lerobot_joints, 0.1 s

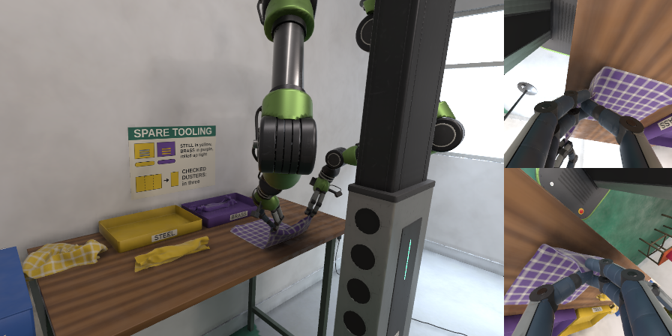R joints -10 -42 119 -4 -49 -116, 229 -128 946, 1 53 -85, -71 60 37, 0, tips 0 -2 141, 12 4 144, -12 2 143. L joints -45 -42 116 -33 -38 -95, 231 73 942, 6 -41 -91, 98 19 -3, 0, tips 0 -1 141, 12 -5 147, -12 0 145. Torso joints 839. Base. Camera -430 777 1344, 73 -66 -21, -66 -75 4
{"right_j1.pos": -9.6, "right_j2.pos": -42.4, "right_j3.pos": 118.8, "right_j4.pos": -4.1, "right_j5.pos": -49.1, "right_j6.pos": -115.6, "right_grip.pos": 0, "right_thumb_x.pos": 0.0, "right_thumb_y.pos": -1.6, "right_thumb_z.pos": 141.2, "right_index_x.pos": 11.5, "right_index_y.pos": 4.5, "right_index_z.pos": 144.4, "right_middle_x.pos": -11.5, "right_middle_y.pos": 2.0, "right_middle_z.pos": 143.3, "left_j1.pos": -45.0, "left_j2.pos": -41.6, "left_j3.pos": 115.9, "left_j4.pos": -33.1, "left_j5.pos": -38.5, "left_j6.pos": -95.2, "left_grip.pos": 0, "left_thumb_x.pos": 0.0, "left_thumb_y.pos": -0.8, "left_thumb_z.pos": 141.3, "left_index_x.pos": 11.5, "left_index_y.pos": -4.9, "left_index_z.pos": 146.9, "left_middle_x.pos": -11.5, "left_middle_y.pos": -0.1, "left_middle_z.pos": 144.6, "t1.pos": 839.1, "forward.pos": 0.0, "left.pos": 0.0, "turn_left.pos": 0.0}

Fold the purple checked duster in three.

{"right_j1.pos": -9.5, "right_j2.pos": -40.7, "right_j3.pos": 115.2, "right_j4.pos": -3.5, "right_j5.pos": -50.3, "right_j6.pos": -116.0, "right_grip.pos": 0, "right_thumb_x.pos": 0.0, "right_thumb_y.pos": 13.6, "right_thumb_z.pos": 132.1, "right_index_x.pos": 11.5, "right_index_y.pos": -9.5, "right_index_z.pos": 137.4, "right_middle_x.pos": -11.5, "right_middle_y.pos": -9.8, "right_middle_z.pos": 137.3, "left_j1.pos": -43.0, "left_j2.pos": -40.3, "left_j3.pos": 112.8, "left_j4.pos": -28.4, "left_j5.pos": -37.5, "left_j6.pos": -99.2, "left_grip.pos": 0, "left_thumb_x.pos": 0.0, "left_thumb_y.pos": -16.7, "left_thumb_z.pos": 131.4, "left_index_x.pos": 11.5, "left_index_y.pos": 14.6, "left_index_z.pos": 136.0, "left_middle_x.pos": -11.5, "left_middle_y.pos": 15.3, "left_middle_z.pos": 135.9, "t1.pos": 839.2, "forward.pos": 0.0, "left.pos": -0.1, "turn_left.pos": 0.0}
